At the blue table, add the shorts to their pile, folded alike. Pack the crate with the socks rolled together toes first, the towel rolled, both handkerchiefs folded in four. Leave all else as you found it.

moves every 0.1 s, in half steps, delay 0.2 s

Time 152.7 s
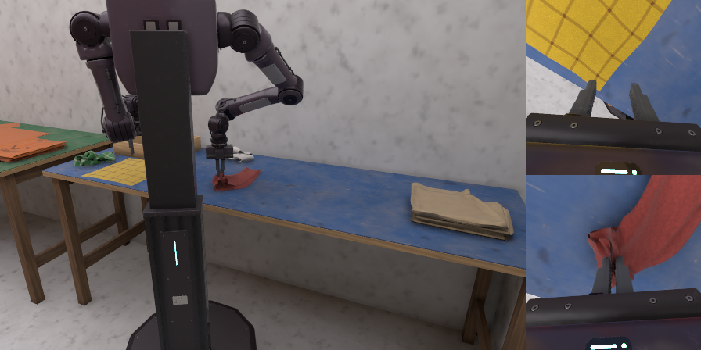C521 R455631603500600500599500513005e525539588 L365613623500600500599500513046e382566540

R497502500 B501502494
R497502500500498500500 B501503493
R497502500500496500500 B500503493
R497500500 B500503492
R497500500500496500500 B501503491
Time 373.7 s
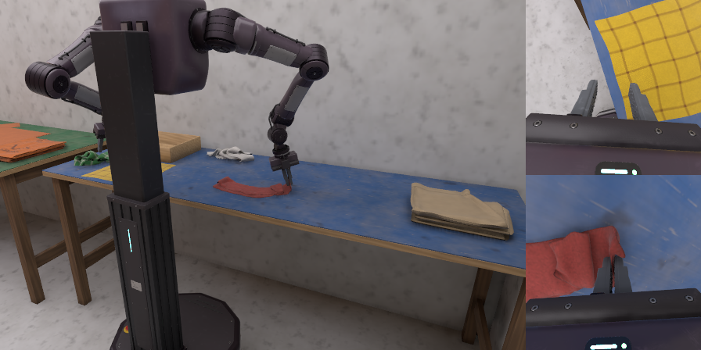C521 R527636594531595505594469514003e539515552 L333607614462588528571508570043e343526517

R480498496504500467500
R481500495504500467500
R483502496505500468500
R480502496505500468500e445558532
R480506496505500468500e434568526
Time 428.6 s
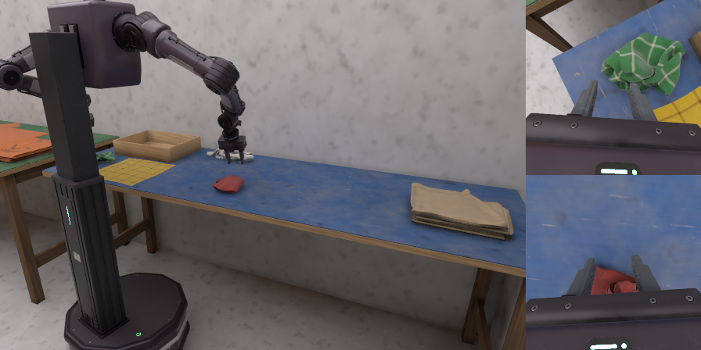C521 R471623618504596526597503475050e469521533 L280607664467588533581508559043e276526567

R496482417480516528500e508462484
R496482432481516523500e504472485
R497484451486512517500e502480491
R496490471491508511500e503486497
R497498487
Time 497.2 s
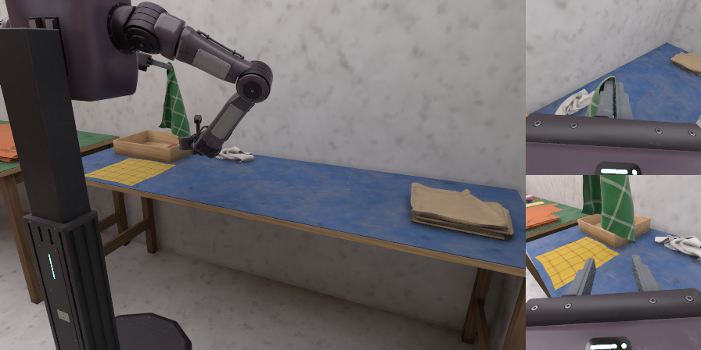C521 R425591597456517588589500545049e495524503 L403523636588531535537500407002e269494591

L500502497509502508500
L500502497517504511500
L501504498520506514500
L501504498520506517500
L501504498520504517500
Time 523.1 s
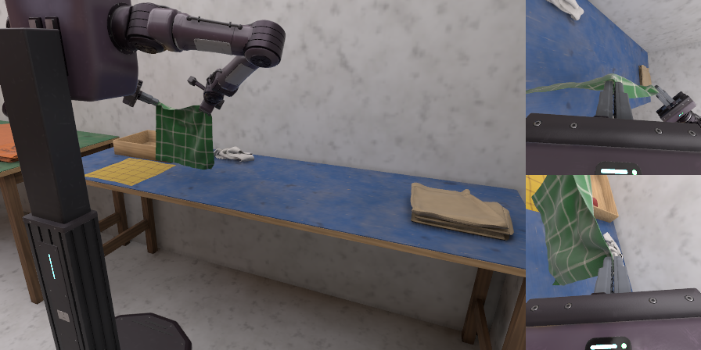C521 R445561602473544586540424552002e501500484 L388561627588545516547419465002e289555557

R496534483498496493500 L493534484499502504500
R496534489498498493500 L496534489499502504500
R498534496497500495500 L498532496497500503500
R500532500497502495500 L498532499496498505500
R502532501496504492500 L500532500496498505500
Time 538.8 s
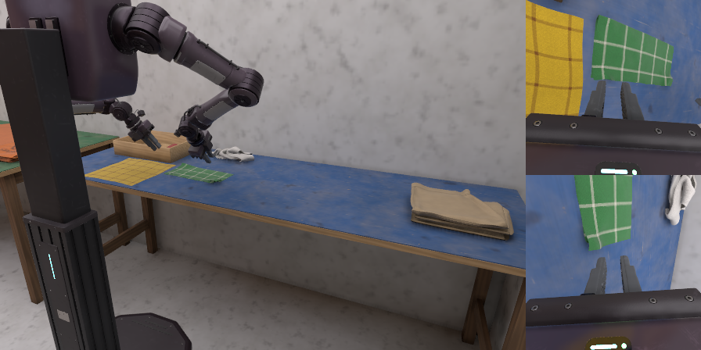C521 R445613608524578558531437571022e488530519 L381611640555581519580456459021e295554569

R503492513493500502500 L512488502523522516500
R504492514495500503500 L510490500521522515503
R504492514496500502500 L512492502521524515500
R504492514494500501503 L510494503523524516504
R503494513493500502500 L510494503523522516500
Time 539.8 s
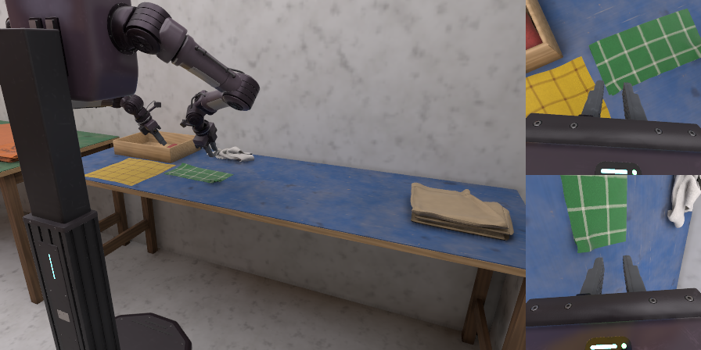C521 R447609616520585548534448578026e484534523 L388607643540586532556505418026e296550577

R503496515494500501500 L513500500509530520500
R503496513496500502503 L514498501509528520500
R503496513496500502500 L514498501508528519500
R501496514495500503500 L514498501509528520500
R503496515495500503500 L514500501510528519500
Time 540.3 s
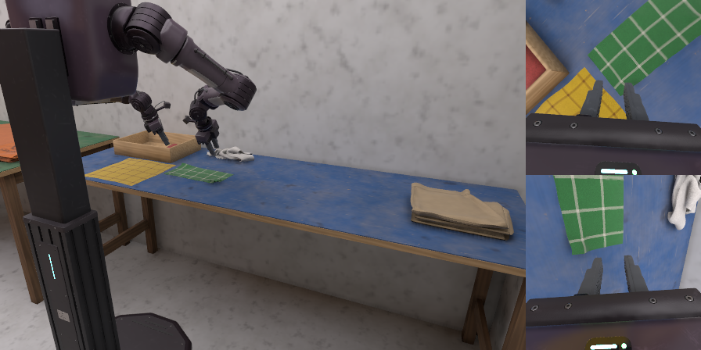C521 R448608621519588544535452581029e481535527 L392606644532590530530521407029e302547585

R503496515496498502500 L515500504510528519503
R501496514496498502500 L516500503509528520500
R501496514494500501504 L517498501509528520505
R503496515494500501500 L514500501509528520500
R503498515495500503505 L516500503509528518506
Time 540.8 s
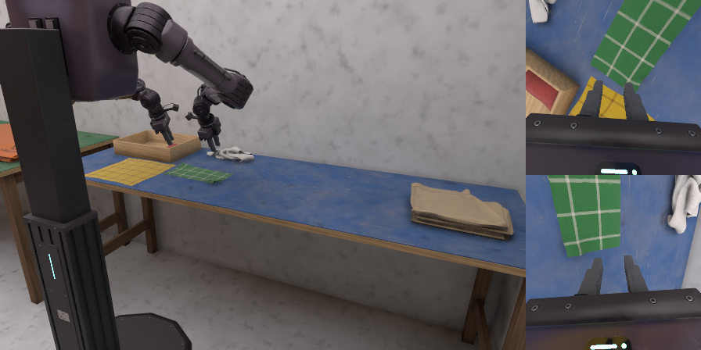C521 R449606625517590540535457583029e478534532 L396606645523592531498533406029e310544591

R500498516495500503500 L517500501509528518500
R501498514496500502500 L517500501509528520500
R500498510496500502500 L514500501507522516500
R501500506 L507500501505516509500
R499498504 L501500498503508505500
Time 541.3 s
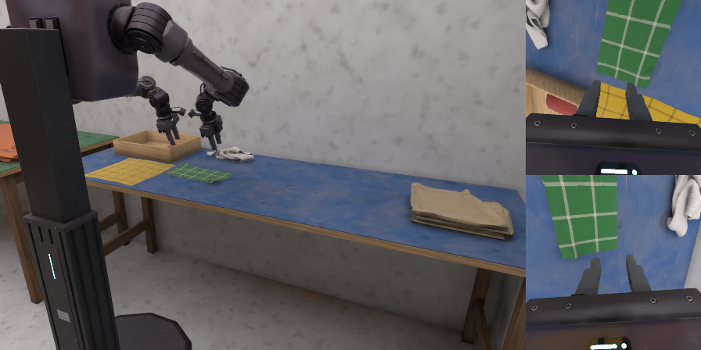C521 R450606630514592535536462585034e475533537 L401605646515593534469537413035e318541596

hold
hold
R500502497 L501502498500500500500
hold
hold
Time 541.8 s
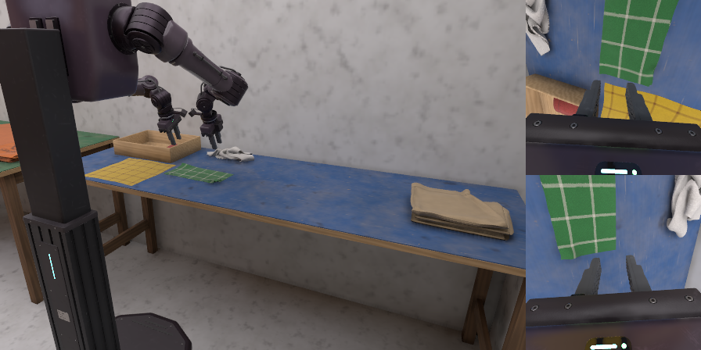C521 R450605631514593535536462585034e474533538 L401605646514593535465537414035e318540596

B504500500
B510500500
B518500500
B524500499
B530500499
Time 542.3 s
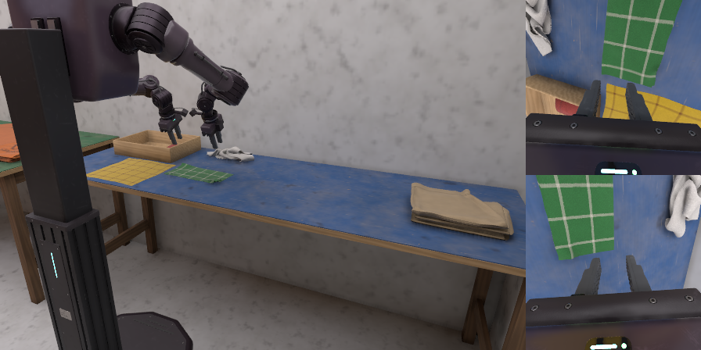C521 R451605634514592535536462585034e476533542 L403605650514593535465538414035e320540600

B535500499
B540500499
B543501498
B544501498
B544500499
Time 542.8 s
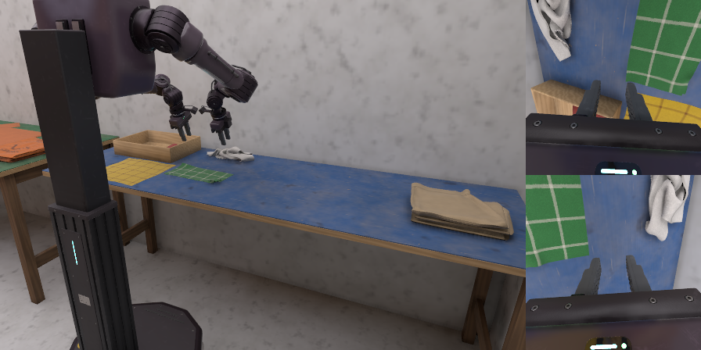C521 R459605652514593535537462585034e483533560 L411605668514593535464537414035e328540619

B544500499
B543500499
B540500499
B535500499
B530500499
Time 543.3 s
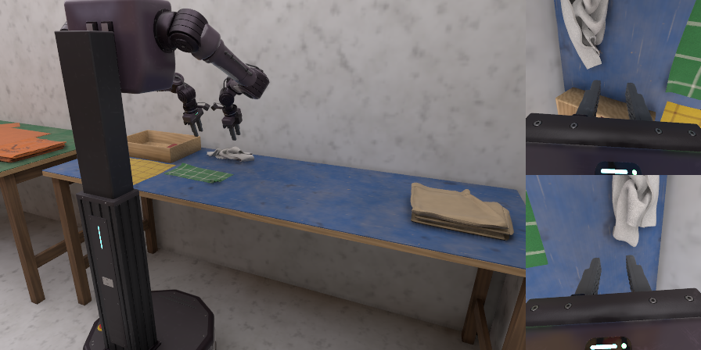C521 R469606674515593535537462585034e493533581 L421606690514593534464537415035e338540641

B525500499
B518500499
B511500499
hold
hold
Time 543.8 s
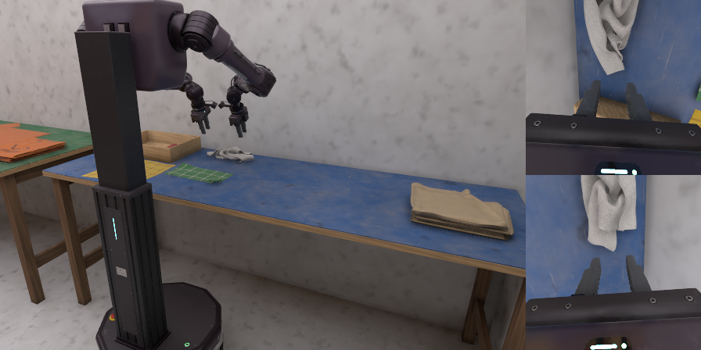C521 R475606685515593535537462585034e498533592 L426606702514593534463537415035e343540652

hold
hold
hold
hold
hold
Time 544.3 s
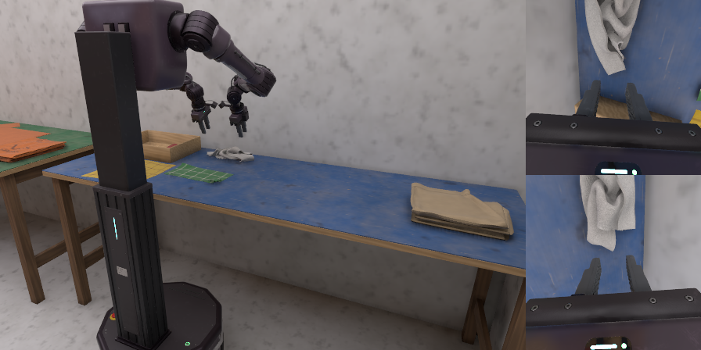C521 R475606685515593535537462585034e498533592 L426606701514593534463537415035e343540653

hold
R500498503501504506500 L499498502497496497500
R504496511503510513500 L499496507494490495500
R506492518504514517500 L500494513489486491500
R508490522505518522503 L499492517486482491500
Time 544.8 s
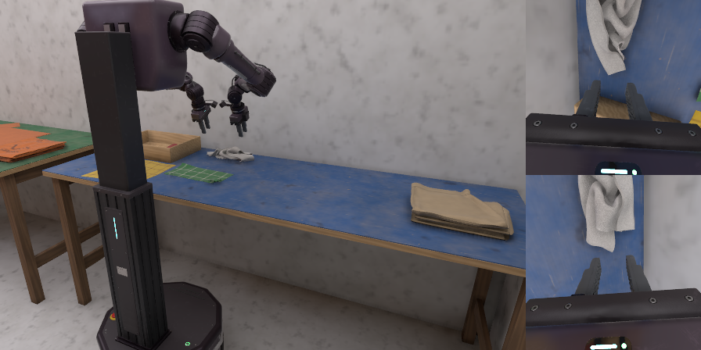C521 R475605686512593535542463583034e498533592 L426605702515593533467536413035e344540653

R507488524505520525500 L498490519485480490500
R505488525507520526500 L499488517486480489500
R505488525508520525500 L499488517486480489500
R507488524507520524500 L500490518485480490500
R507488524505520525500 L500490518485480490500
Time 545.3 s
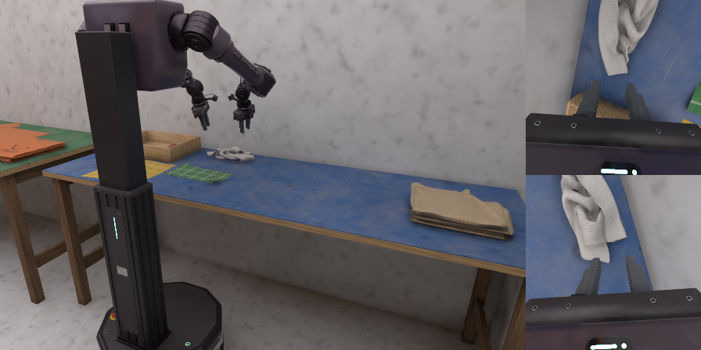C521 R477602693497592539564471571034e497534593 L426602708519595523487526404035e347539654

R508490525505520525504 L500490518486480489500
R508490525507520524500 L498490519486480489500
R507488524508522525500 L498488519486480489500
R507488524507522526500 L499488517485480490500
R507488524505520525500 L500490516485480490497
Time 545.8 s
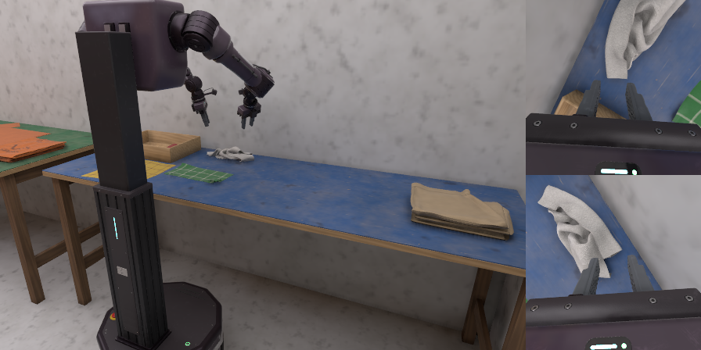C521 R479598701484587546582485555038e496534593 L426599714526596514508512401035e351537656

R507486526507520524500 L499490517486480489500
R508488525507518524500 L496492517486480489500
R506490518505516519500 L499492514489484491500
R503492513504512514500 L501494508492490494500
L500496503
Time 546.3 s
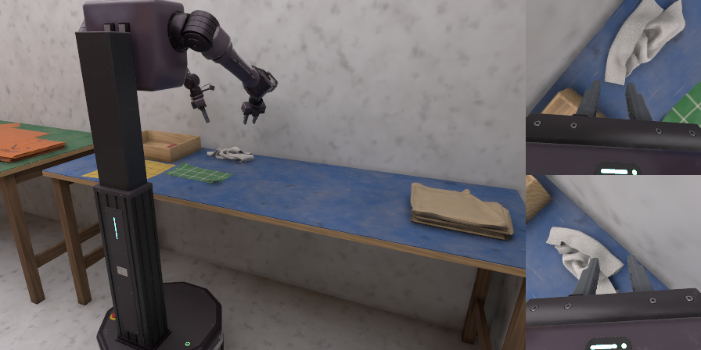C521 R481595708475580554592503539038e494535595 L426596719533594506526497404032e354533658

R500500500 L498498499500498500500
hold
hold
hold
hold
hold
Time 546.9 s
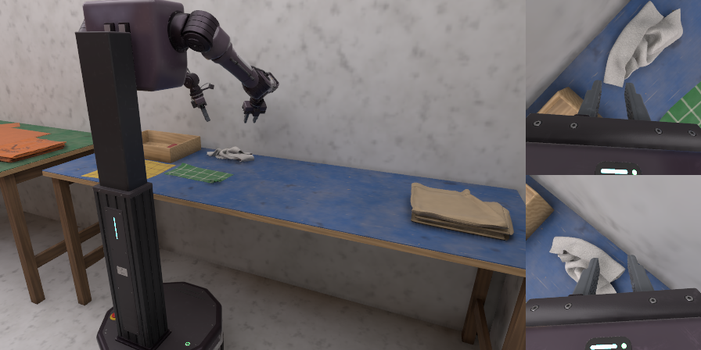C521 R482595709474579556593505537038e494535595 L426596719534594505529495404032e355533658

hold
R500500497
hold
R500500497
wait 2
R500504497 L498504499
R500512497e500510503 L498514499e503510503
R497526497e500526503 L500526497e503524503
R498538499e500536503 L500538497e504536501
R498548499e497540503 L498548499e504540501
R500552497e496542505 L500552497e503542500
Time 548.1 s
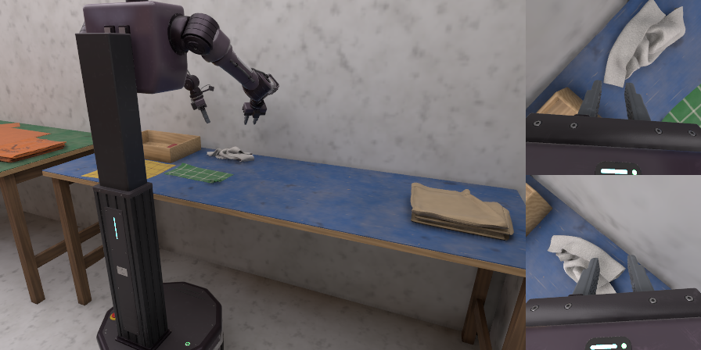C521 R482599708474579556593505537038e494540595 L426600719534594505529495404032e355538658

R500550497e497542503 L500548497e503540500
R500542497e497540503 L500544497e504540501
R498538499e499538502 L498540499e504538501
R497540497e500538503 L498540499e503538503
R498542499e499540502 L498542499e502538501
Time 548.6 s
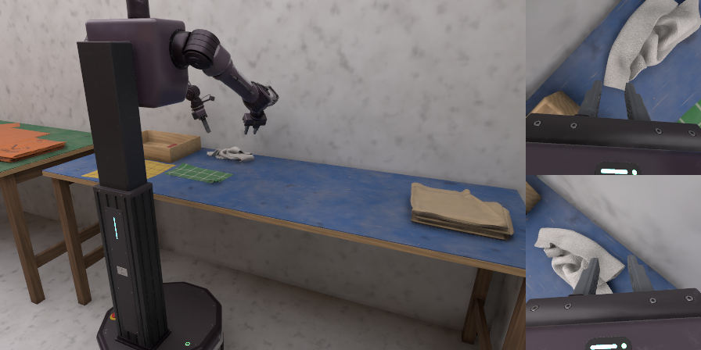C521 R482612708474579556593505537038e493552595 L426613719534594505529495404032e355550658

R500540497e497540503 L498540499e502538501
R500540497e499538502 L498540496e502538501
R500540497e500538503 L498540496e503538500
R500540497e499538504 L498540499e504538501
R498534499e500538503 L501534498e503536503
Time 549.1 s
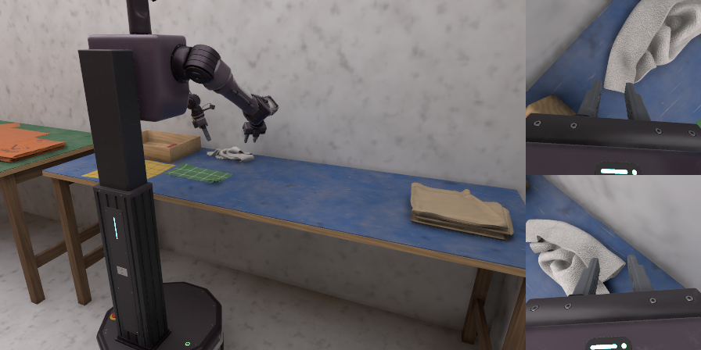C521 R482623708474579556593505537038e493563595 L426624719534594505529495404032e355561658

R498520499e503530503 L500522497e502528504
Le503512503
hold
L500500497
hold
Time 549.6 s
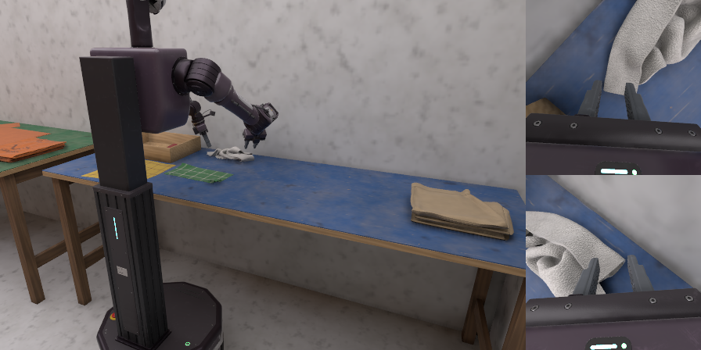C521 R482629708474579556593505537038e494569595 L426630719534594505529495404032e355567658

hold
R497508503 L501506498
R494512508 L504512498
R490518515502500501500 L507518501
R490522518 L507520504
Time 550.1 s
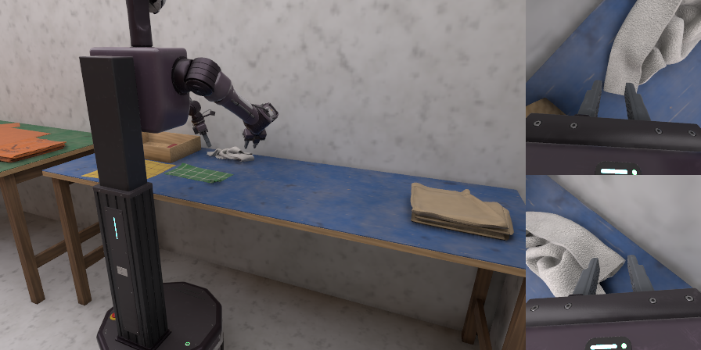C521 R481630709474579556593505537038e493569596 L427631719534594505529495404032e355567658

R490522515 L507520501
R493518512500502500500 L506520499
R496518505 L503518497
R497518500 L500516497
R500518497 L500516497
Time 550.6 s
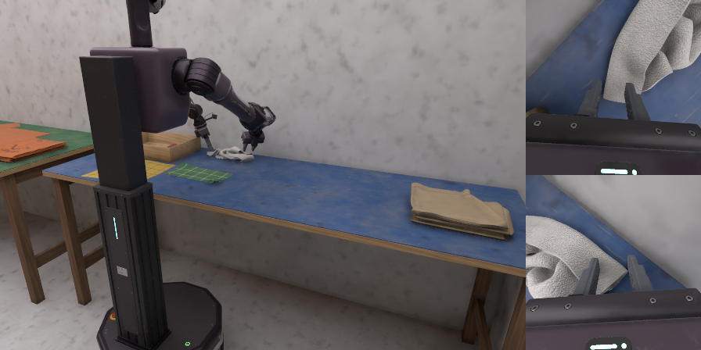C521 R479635714473578556593505537038e488567601 L429636720534594505529495404032e358567658

R500516497 L498514499
R498516499 L498514499
R497514497 L498512499
R498510496 L500510497
R500510497 L500506497498500499500
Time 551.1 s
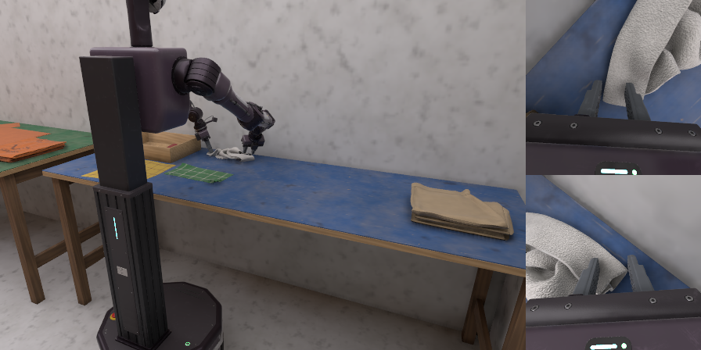C521 R479639714473578556593505536038e487567603 L429640720534594505529495404032e359567657

hold
L498502499500500500500
hold
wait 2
R497506495500500500496 L501502496500500500495
R494506495
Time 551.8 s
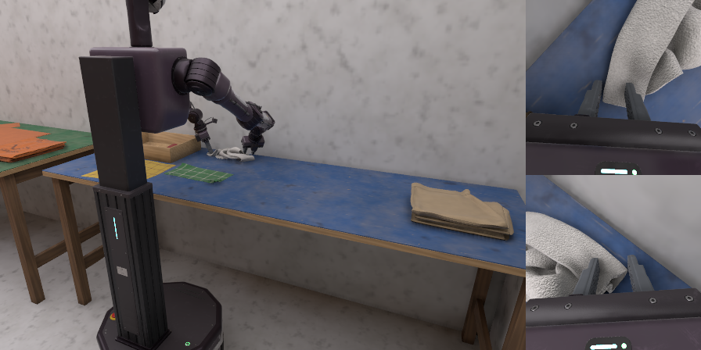C521 R479640714473578556593506537038e486567603 L429641720534594505529494404032e359567657

R494506495498500499496 L501502493
R492506494 L501502493500500500496
R492506494498500499496 L501502493500500500496
R492506494 L502502494500500500496
R492506494500500500496 L501502496500500500496
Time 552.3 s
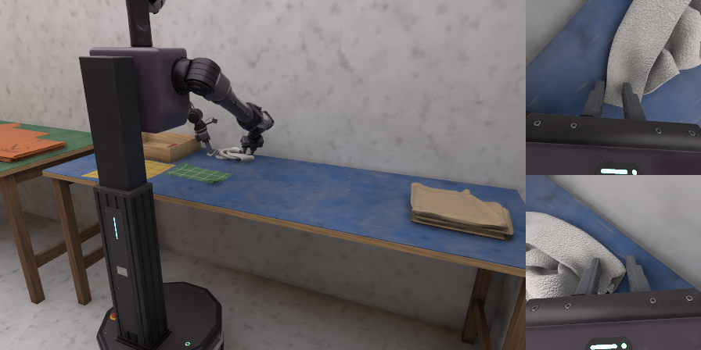C521 R478640713473578556593506537031e486568602 L429641719534594505529494404023e358568657

R492506494 L499502494500500500496
R494506495498500499496 L501502493502500501496
R492506494 L501504493502500501496
R492506494500500500496 L499504494500500500496
R492506494 L499502494500500500496
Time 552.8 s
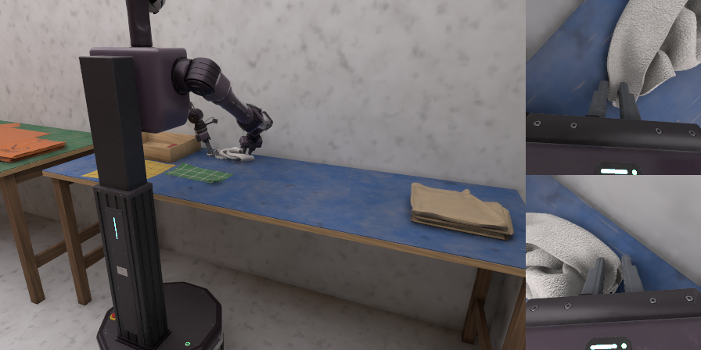C521 R476640713473578556593506537023e487569601 L429641717534594505529495404014e358569656

R497506495498500499496
R498506496 L500502497500500500497
R498506496498500499496
L500504500500500500497
R501506496500500500497
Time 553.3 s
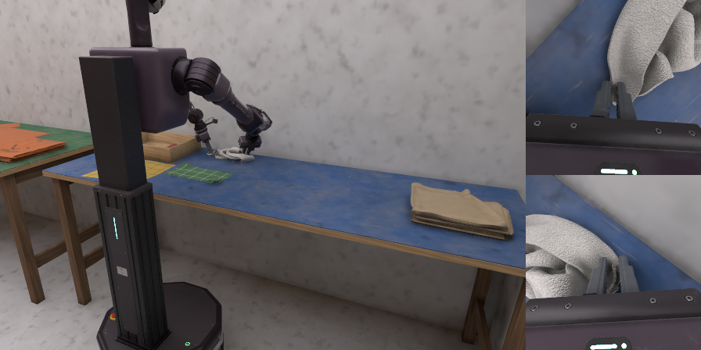C521 R475640712473578556593506537011e487570600 L430640717534594505529495404008e357570656

L498502499
R503506497498500499497
R501506496498500499500
hold
hold
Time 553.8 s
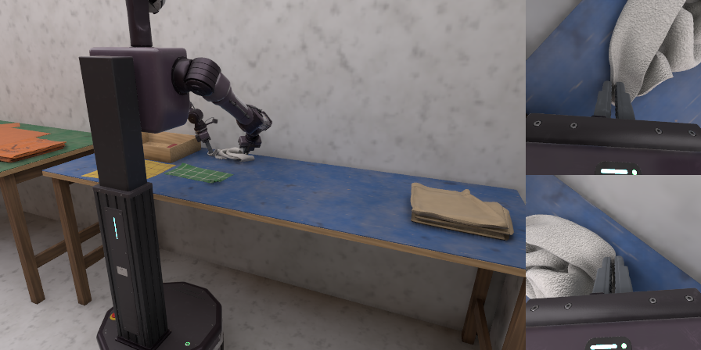C521 R475640712473578556593506537004e487570600 L430641717534594505529495404005e357569656

R499496494500498497500 L498494496503504500500
R498484490499494494500 L498482493506508499500
R496470483500490490500 L496470492507512501500
R495462481502488488500 L496462489510516500500
R495462478501486486500 L496462486513518500500
